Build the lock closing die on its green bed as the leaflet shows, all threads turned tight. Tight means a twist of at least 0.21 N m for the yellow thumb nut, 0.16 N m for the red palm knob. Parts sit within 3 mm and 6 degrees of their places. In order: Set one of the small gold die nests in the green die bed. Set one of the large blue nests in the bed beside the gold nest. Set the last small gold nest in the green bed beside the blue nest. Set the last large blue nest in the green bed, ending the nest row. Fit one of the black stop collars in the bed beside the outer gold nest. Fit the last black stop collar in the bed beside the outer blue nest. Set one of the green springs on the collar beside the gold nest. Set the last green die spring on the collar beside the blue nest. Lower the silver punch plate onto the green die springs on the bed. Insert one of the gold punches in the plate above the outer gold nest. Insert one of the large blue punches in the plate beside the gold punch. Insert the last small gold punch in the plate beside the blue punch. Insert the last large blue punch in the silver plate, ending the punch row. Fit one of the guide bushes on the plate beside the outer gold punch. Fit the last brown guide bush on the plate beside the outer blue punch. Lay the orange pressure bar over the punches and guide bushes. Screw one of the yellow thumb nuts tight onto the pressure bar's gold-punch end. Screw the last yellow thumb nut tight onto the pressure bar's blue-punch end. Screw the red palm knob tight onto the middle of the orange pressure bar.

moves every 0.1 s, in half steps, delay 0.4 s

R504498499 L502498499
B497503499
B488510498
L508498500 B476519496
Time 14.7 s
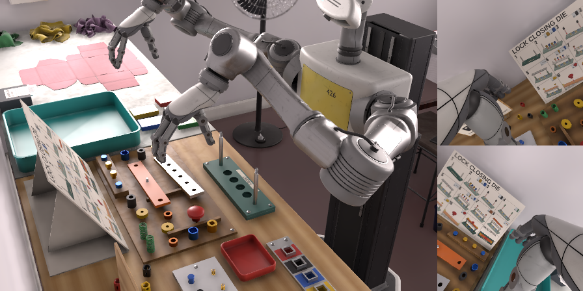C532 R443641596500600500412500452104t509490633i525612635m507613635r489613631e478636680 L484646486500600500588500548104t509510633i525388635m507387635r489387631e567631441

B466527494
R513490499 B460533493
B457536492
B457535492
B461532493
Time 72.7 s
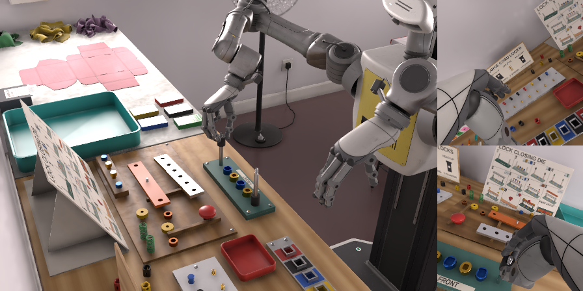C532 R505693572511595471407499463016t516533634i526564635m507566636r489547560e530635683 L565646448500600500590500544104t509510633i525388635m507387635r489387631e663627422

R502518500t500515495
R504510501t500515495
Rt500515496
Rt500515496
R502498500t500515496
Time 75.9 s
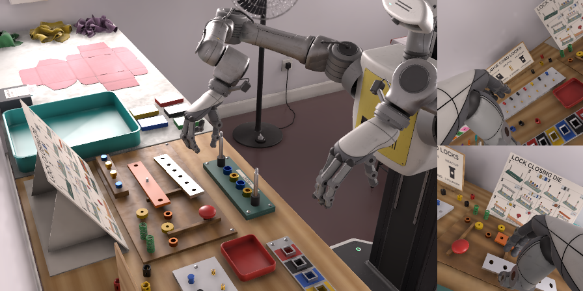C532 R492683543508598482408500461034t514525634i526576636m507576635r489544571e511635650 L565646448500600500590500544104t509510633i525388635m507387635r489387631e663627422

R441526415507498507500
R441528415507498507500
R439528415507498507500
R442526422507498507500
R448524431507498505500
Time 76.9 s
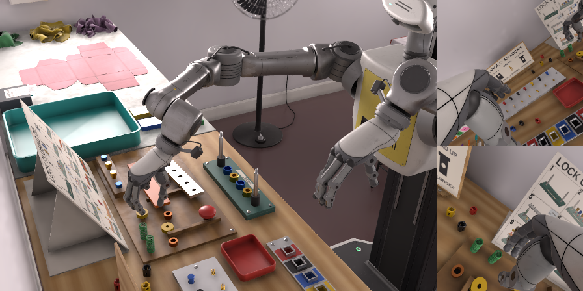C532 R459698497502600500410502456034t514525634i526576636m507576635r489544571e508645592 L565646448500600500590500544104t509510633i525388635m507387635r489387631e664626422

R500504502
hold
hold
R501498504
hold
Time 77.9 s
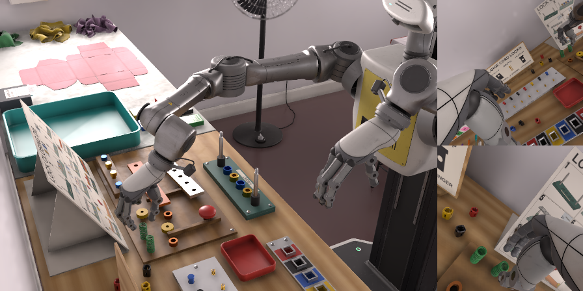C532 R456704492500600500410500456034t514525634i526576636m507576635r489544571e510648586 L565646448500600500590500544104t509510633i525388635m507387635r489387631e664626422

hold
R502510502t500501500i499498500
R502520502t501504500i499495500m500496500
R502522502i500494500
R502518502t501504500i500494500m500496500
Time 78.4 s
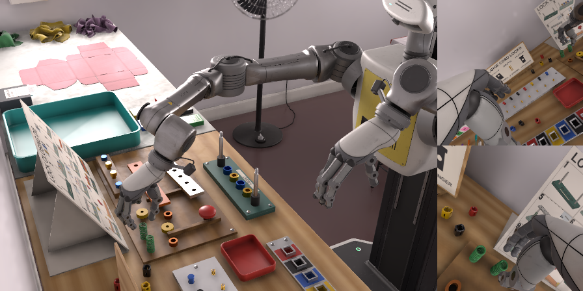C532 R456704493500600500410500456034t514525634i526576636m507576635r489544571e510648586 L565646448500600500590500544104t509510633i525388635m507387635r489387631e664626422

R502512502t501504500i500494499m500496500
R501506504i500494499m500496500
Rt500503500i500495500m500496500
Rt501503500m500495500
Rt501504500i500496500m500496500
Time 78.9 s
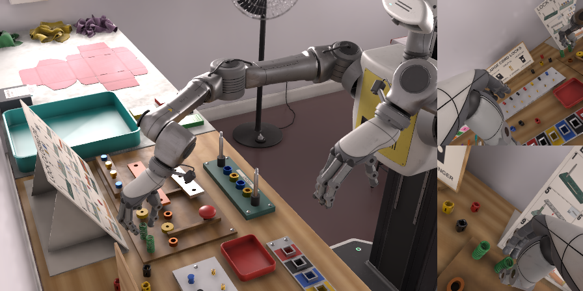C532 R456709493500600500410500456025t515530634i526569636m507572635r489544571e510651586 L565646448500600500590500544104t509510633i525388635m507387635r489387631e664626422

Ri500495500m500495500
Rt500499500i500499500m500495500
Rt500502500i499499500m499499500
Rt501509498i499497499m499498499r500500499
Rt501513496i499495498m499498498r500500497
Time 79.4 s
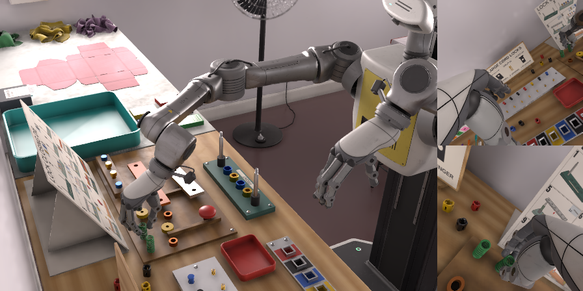C532 R456710493500600500410500456015t516533634i526563636m507565635r489544571e510651586 L565646448500600500590500544104t509510633i525388635m507387635r489387631e664626422

Rt501512497m500497498
R502496502t501511497i499493498m500495498r500500497
R502480502t500510498r500500497
R504458503t500510498m500494498r500500497
R515436509t501511497r500500497
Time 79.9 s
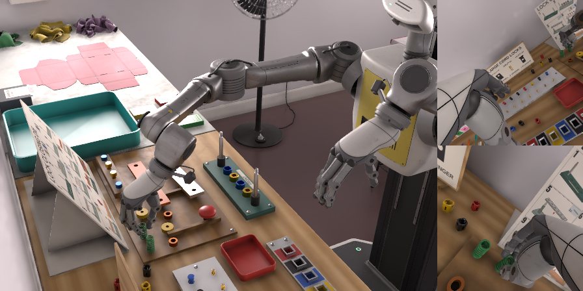C532 R456710493500600500410500456012t516535634i526562636m506564635r489544569e510651586 L565646448500600500590500544104t509510633i525388635m507387635r489387631e664626422

R530426516t501512497r500501497
R556436527t501513496r500501497
R578454538t501514495i498493497m500494497r500501497
R590466542t501515495i498492497m500493497
R594466543t501514496r500501498
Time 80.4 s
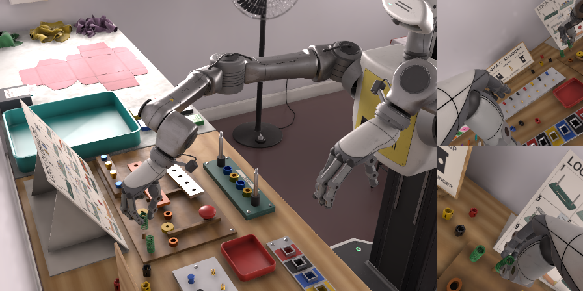C532 R457702493500600500410500456012t516535635i526562636m507564635r489544565e510647588 L565646448500600500590500544104t509510633i525388635m507387635r489387631e664626422

R594466543t501514496
R592466542t501514496r500502499
R592466542t501515495e501478529
R591466544t501515495
R591466544t500515495
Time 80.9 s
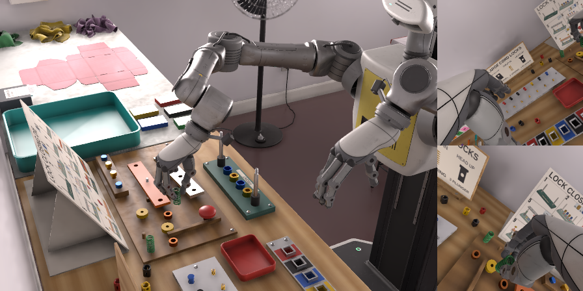C532 R477689502499600499410498456011t516535634i526562636m507564635r489545561e507636602 L565646448500600500590500544104t509510633i525388635m507387635r489387631e664626422

R594466543t500514496
R594468543t500514496
R590468542t500514496
R580470538t500515495
R569476532t500515495
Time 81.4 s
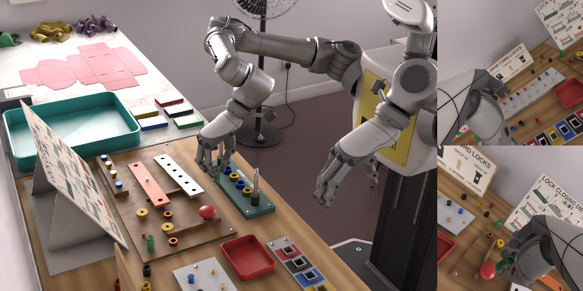C532 R504680514499600499410498456011t516535634i526561636m507564635r489547560e507628611 L565646448500600500590500544104t509510633i525388635m507387635r489387631e663627422

R549494522t500515495
R528510514t500514496
R513516509t500514496
R505512505t500514496
R502506502500500498500t500515495
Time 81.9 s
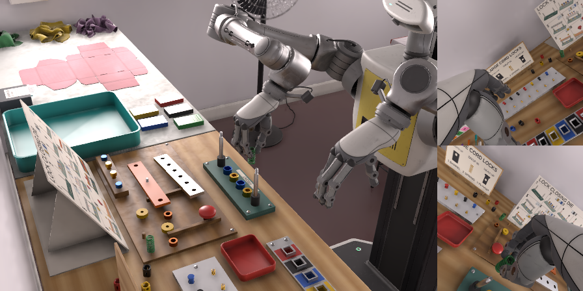C532 R525673524499600499410499456011t516535634i526561636m507564635r489547560e510620613 L565646448500600500590500544104t509510633i525388635m507387635r489387631e663627422

Rt500515495
Rt500515495
R502498502t500514496
Rt500514496
Rt500514496
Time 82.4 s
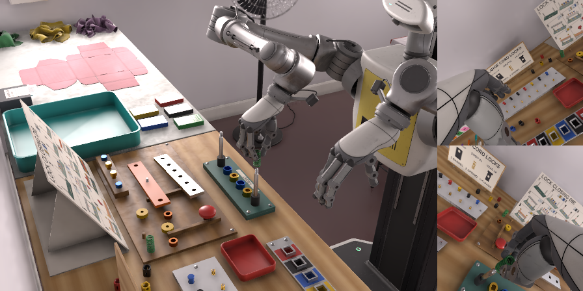C532 R528676525500600500410500456011t516535634i526561636m507564635r489547560e509621613 L565646448500600500590500544104t509510633i525388635m507387635r489387631e663627422

Rt500514496
R502498500t500515495
Rt500515495
Rt500515495
Rt499514496
Rt499514496
R501500504t499514496
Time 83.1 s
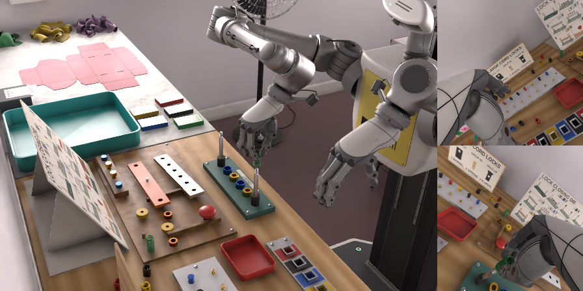C532 R528676525500600500410500456011t516535634i526561636m507564635r489547560e509621612 L565646448500600500590500544104t509510633i525388635m507387635r489387631e663627422

R501502504498500502500t499514495
R501502504497500504500t499514495
R503502505497500504500t499514495
R503504505497500504500t499514496
R501506504497500504500t499514496
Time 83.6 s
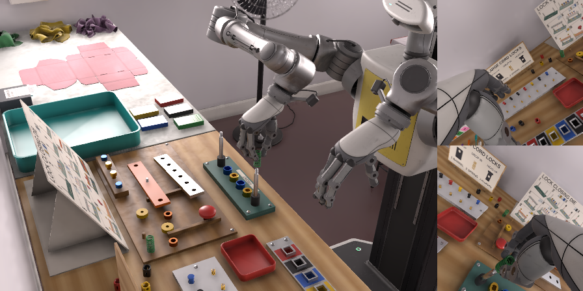C532 R528676524500600500410500456011t516535634i526561636m507564635r489547560e509621612 L565646448500600500590500544104t509510633i525388635m507387635r489387631e663627422

R501508504t499514496
R501512504t499514496
R501518504t499514496
R502522502t499514496
R502530502t499514496
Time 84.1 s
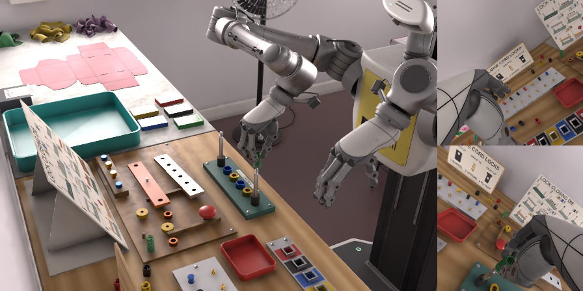C532 R528677525497600498410496456011t516535634i526561636m507564635r489547560e509621613 L565646448500600500590500544104t509510633i525388635m507387635r489387631e663627422

R502540502t499514496
R502550502t499514496
R502558502t499514496
R502554502t499514496
R501542504t499514496
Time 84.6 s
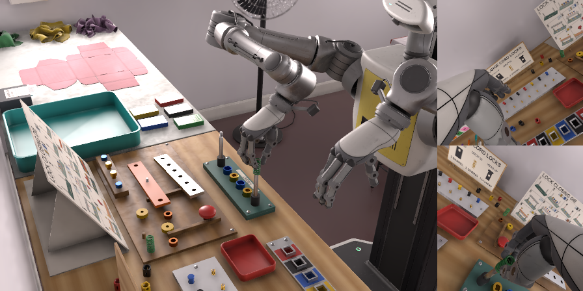C532 R528682525497600497410496456011t516535634i526561636m507564635r489547560e508625612 L565646448500600500590500544104t509510633i525388635m507387635r489387631e663627422

R502526502t499514496
R502516502t499514496
R502508502t499514496
R501502504t498514496
Rt498514496
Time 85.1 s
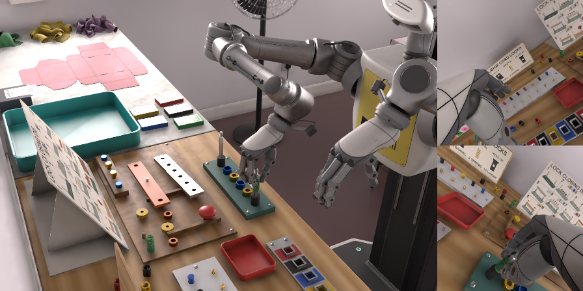C532 R528697525497600498410496456011t516535634i526561636m507564635r489547560e507633610 L565646448500600500590500544104t509510633i525388635m507387635r489387631e663627422

Rt498514496
Rt498514496
Rt499508498i499496499m500496499
Rt500501500i500499500m500499500
R500498502t500499500i500501500m500501500
hold
Rt500499499i500501499m500501499
R502498502i500501500m500501500
Rt499497500i500504500m500504500
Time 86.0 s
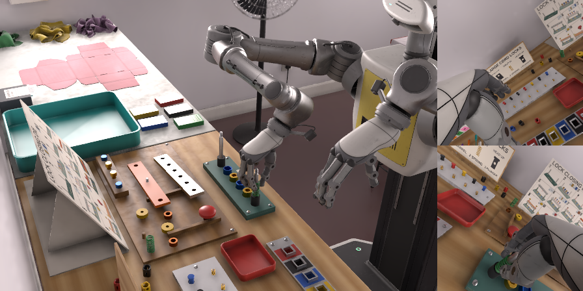C532 R528700525497600497410496456012t516535634i526562636m507564636r489547560e506634610 L565646448500600500590500544104t509510633i525388635m507387635r489387631e663627422

R502496502t500498500i500502500m500502500
R502478502t499496500i500506500m500505500r500499503
R500456502t499493500i500510500m500507500r500499505
R494430499t499494500m500507500r500499506
R483412491t500497500r500499506
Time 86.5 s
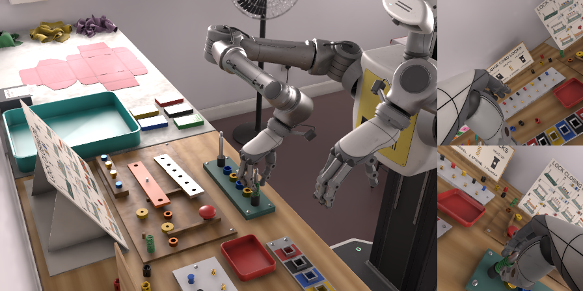C532 R528700525497600498410496456016t516533634i526564636m507566635r489547560e506634610 L565646448500600500590500544104t509510633i525388635m507387635r489387631e663627422

R460420476r500499505
R437444459r500498504
R420478450500500498500r500498503
R415508445r500499502
R413528444500500500500
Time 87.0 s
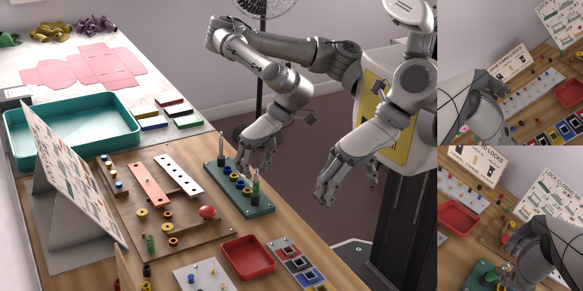C532 R526686524497600498410496456034t514525634i526575636m507575635r489545567e508626612 L565646448500600500590500544104t509510633i525388635m507387635r489387631e663627422

R415534445
R415536445
R415536447498500502500
R415538447500500500500
R415538445
